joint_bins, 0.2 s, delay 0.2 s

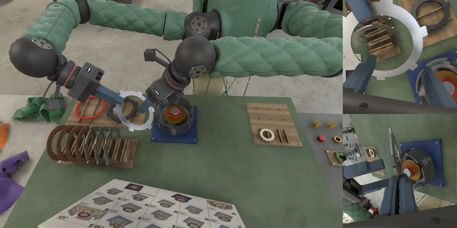R joints 52 111 -38 107 148 -82 23, 496 -631 256, 22 67 -71, -22 -67 -70, 3. L joints 106 -14 -81 82 -68 62 -47, 507 -540 227, -19 -56 -81, -63 70 -33, 70. Torso joints 475. Camera 839 -536 629, -56 10 -82, 24 97 -5

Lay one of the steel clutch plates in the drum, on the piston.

128 128 128 128 128 128 128 1 126 127 128 125 131 120 149 162 128
